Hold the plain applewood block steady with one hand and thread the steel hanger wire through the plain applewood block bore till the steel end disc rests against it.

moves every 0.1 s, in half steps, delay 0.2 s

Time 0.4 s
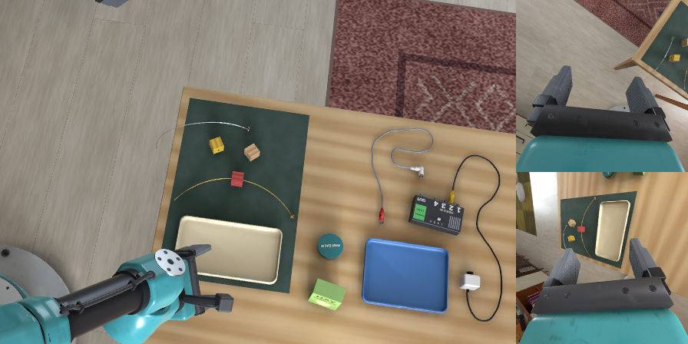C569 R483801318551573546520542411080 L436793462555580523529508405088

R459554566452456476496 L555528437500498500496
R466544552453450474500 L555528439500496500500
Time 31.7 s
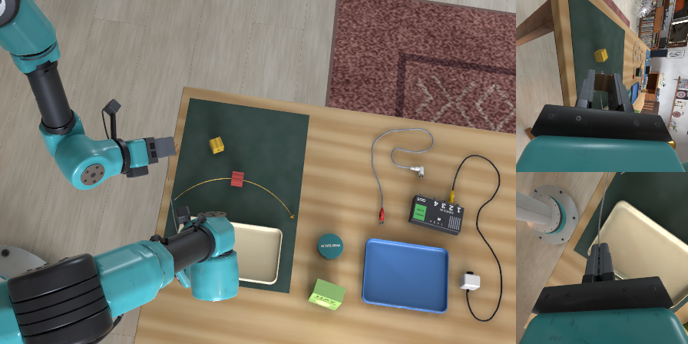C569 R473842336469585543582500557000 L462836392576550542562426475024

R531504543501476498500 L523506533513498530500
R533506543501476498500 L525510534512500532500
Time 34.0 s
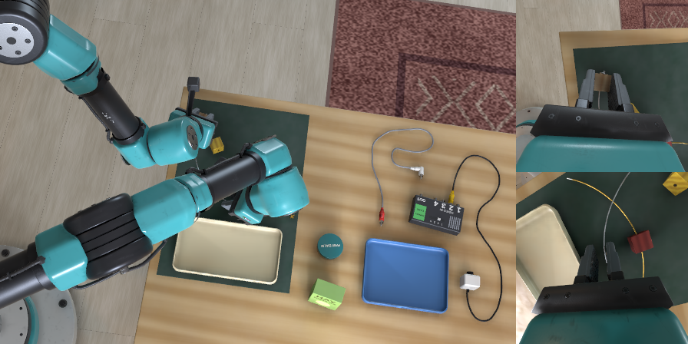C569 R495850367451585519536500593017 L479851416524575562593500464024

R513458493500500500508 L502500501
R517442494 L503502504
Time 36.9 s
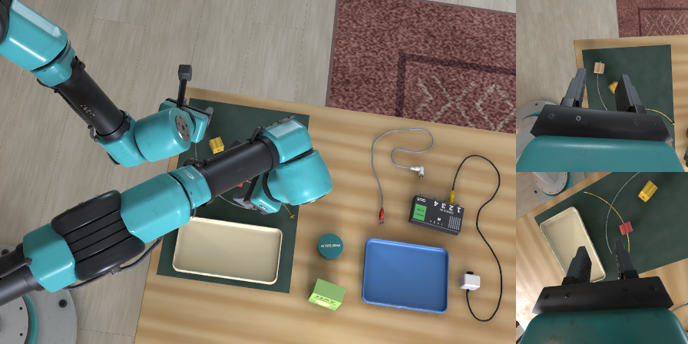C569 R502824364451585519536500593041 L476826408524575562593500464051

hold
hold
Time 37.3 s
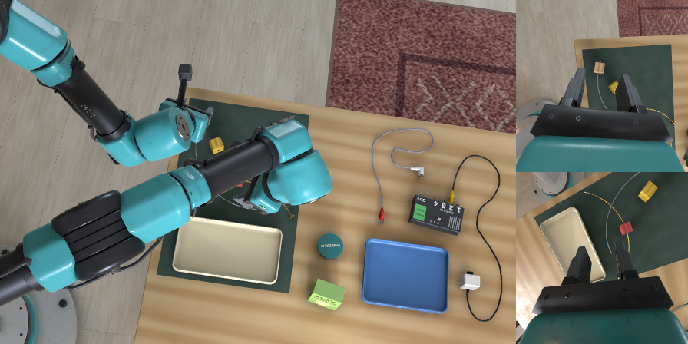C569 R502823364451585519536500593041 L476826408524575561593500464051

hold
hold
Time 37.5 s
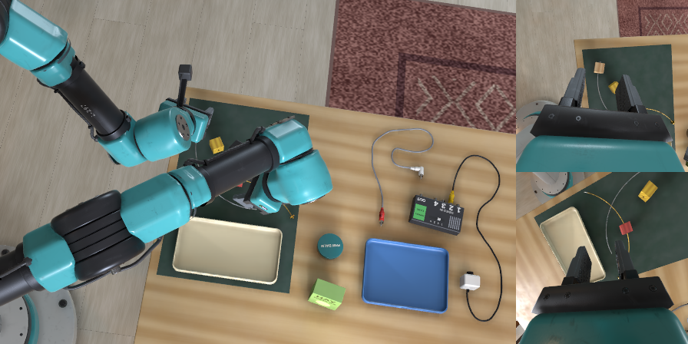C569 R502823364451585519536500593041 L476826408524575561593500464051

hold
hold
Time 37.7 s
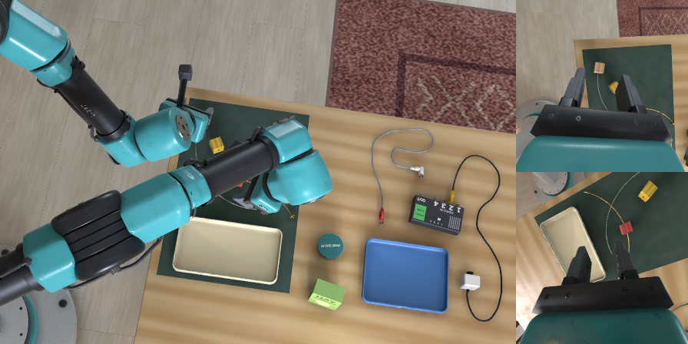C569 R502823364451585519536500593041 L476826408524575561593500464051

done
